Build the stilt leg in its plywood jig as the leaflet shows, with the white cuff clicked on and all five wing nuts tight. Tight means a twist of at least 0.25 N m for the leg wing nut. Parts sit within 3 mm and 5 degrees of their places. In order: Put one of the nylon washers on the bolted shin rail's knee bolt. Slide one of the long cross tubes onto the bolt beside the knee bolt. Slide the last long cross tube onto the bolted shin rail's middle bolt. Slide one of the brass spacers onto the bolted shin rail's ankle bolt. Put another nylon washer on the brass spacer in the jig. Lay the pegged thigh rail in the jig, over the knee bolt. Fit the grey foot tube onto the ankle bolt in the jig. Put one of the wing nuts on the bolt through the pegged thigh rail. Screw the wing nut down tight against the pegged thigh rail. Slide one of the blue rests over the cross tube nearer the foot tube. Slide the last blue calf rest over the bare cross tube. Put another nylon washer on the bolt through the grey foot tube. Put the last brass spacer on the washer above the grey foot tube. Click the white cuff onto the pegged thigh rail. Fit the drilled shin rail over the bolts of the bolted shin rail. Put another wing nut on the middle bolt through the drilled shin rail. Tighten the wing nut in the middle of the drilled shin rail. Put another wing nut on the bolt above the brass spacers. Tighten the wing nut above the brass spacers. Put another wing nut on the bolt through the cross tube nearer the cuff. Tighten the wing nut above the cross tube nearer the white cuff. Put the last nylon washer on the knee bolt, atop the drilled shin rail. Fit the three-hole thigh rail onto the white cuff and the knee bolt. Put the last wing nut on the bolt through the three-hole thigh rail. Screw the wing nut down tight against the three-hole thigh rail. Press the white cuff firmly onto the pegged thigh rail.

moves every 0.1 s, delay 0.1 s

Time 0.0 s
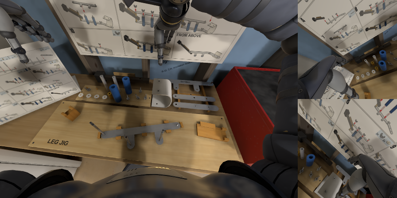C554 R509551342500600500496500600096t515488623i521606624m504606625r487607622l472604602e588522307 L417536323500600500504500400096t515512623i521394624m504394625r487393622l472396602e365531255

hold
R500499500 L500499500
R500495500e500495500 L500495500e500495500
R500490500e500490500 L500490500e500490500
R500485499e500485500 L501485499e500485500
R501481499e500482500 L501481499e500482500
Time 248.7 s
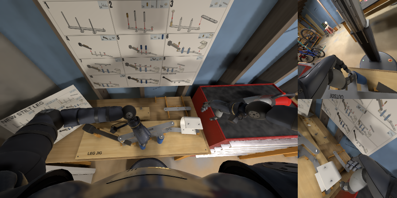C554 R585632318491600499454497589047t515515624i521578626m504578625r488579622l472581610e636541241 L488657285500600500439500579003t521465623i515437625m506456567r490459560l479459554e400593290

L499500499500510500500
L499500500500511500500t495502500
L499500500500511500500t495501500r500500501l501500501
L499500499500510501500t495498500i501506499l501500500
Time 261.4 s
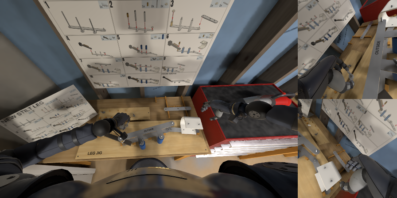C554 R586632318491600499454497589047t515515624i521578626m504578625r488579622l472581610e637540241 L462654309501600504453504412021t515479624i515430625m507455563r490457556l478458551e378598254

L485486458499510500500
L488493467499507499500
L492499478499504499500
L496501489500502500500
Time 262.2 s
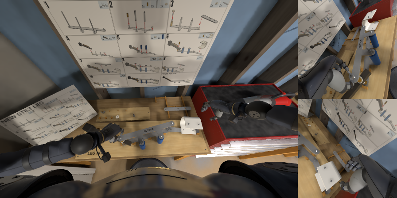C554 R586632318491600499454497589047t515515624i521578626m504578625r488579622l472581610e637540241 L455650291502600503442503419021t515479624i515430625m507455563r490457556l478458551e366582241

L500502501
L501503502
L501504502
L500504501
L500504500
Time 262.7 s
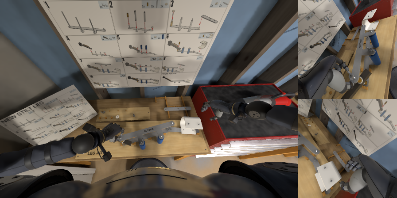C554 R586632318491600499454497589047t515515624i521578626m504578625r488579622l472581610e637540241 L455651292502600503442503419021t515479624i515430625m507455563r490457556l478458551e367583242

L500504499
L500505499
L500506500
L500505501
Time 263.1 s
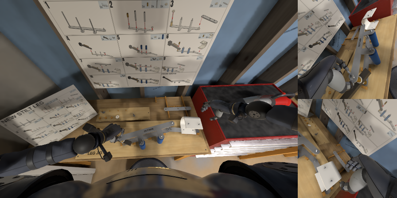C554 R586632318491600499454497589047t515515624i521578626m504578625r488579622l472581610e637540241 L455653292502600503442503419021t515479624i515430625m507455563r490457556l478458551e367584242

L500504500
L500504500
L500504500
hold
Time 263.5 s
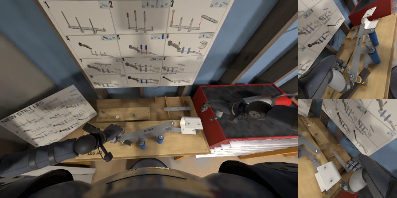C554 R586632318491600499454497589047t515515624i521578626m504578625r488579622l472581610e637540241 L455655292502600503442503419022t515479624i515431625m507455563r490457556l478458551e368585241

hold
L500500501
hold
hold
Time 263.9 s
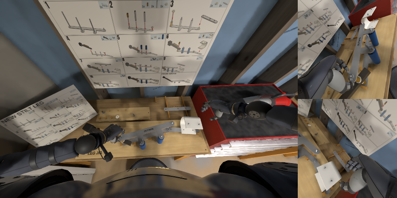C554 R586632318491600499454497589047t515515624i521578626m504578625r488579622l472581610e637540241 L455655292502600503442503419022t515479624i515431625m507455563r490457556l478458551e368585242

hold
L500500500
hold
hold
hold
L500500500
Lt500488498
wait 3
Lt500493499i501506499
Lt500499500i500501500
Lt500501500i500499500
Lt500503500i500497500
Lt500504500i500496500
Lt500507500i500492500m500501502r500501502l500501501
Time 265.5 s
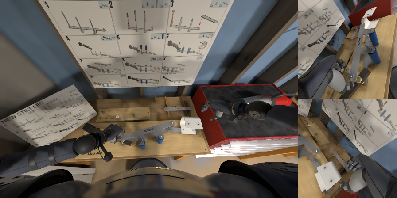C554 R586632318491600499454497589047t515515624i521578626m504578625r488579622l472581610e637540241 L455654292502600503442503419026t515482624i515428626m507455563r490457556l478458551e368585241

Lt500507500i500491500m500501506r500501504l500501504
Lt500504500m500502507r500501503l501502504
Lm500501507r500501506l500500504
Lm500500505r500500504l500500502
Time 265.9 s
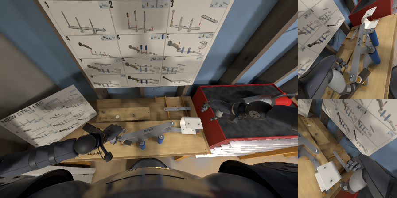C554 R586632318491600499454497589047t515515624i521578626m504578625r488579622l472581610e637540241 L455654292502600503442503419036t515489625i515419626m507457569r490459560l479460554e368585241

L496501501500504500500i500499500m500499504r500500503l500500502
L487504503499511501500r500500502l500500502
L480505503499516501500
L480502499499518500500r500500502l500500502
